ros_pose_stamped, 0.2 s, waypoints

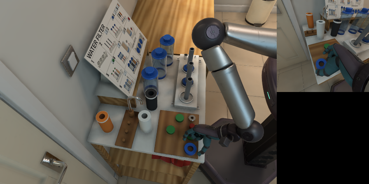R 393 249 63, 34 41 -85, 76 -64 0, 44, tips 15 6 124, 15 87 125, 6 44 74, -10 40 66, -22 39 59. Base. Camera 484 546 868, 19 -54 -82, -98 -20 -9
pose: {position: {x: 0.3930, y: 0.2490, z: 0.0634}, orientation: {x: -0.871, y: -0.405, z: -0.252, w: 0.118}}
gripper: {position: 0.0443}
thumb: {thumb_x: 0.0152, thumb_y: 0.0062, thumb_z: 0.1245}
index: {index_x: 0.0147, index_y: 0.0872, index_z: 0.1250}
middle: {middle_x: 0.0062, middle_y: 0.0438, middle_z: 0.0740}
ring: {ring_x: -0.0098, ring_y: 0.0404, ring_z: 0.0661}
little: {little_x: -0.0216, little_y: 0.0394, little_z: 0.0592}
base: {forward: 0.0000, left: 0.0000, turn_left: 0.000}

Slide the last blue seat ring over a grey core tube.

pose: {position: {x: 0.3926, y: 0.2479, z: 0.0487}, orientation: {x: -0.871, y: -0.405, z: -0.250, w: 0.116}}
gripper: {position: 0.0425}
thumb: {thumb_x: 0.0152, thumb_y: 0.0082, thumb_z: 0.1244}
index: {index_x: 0.0147, index_y: 0.0852, index_z: 0.1250}
middle: {middle_x: 0.0062, middle_y: 0.0438, middle_z: 0.0735}
ring: {ring_x: -0.0098, ring_y: 0.0406, ring_z: 0.0661}
little: {little_x: -0.0214, little_y: 0.0394, little_z: 0.0589}
base: {forward: -0.0001, left: -0.0001, turn_left: 0.000}
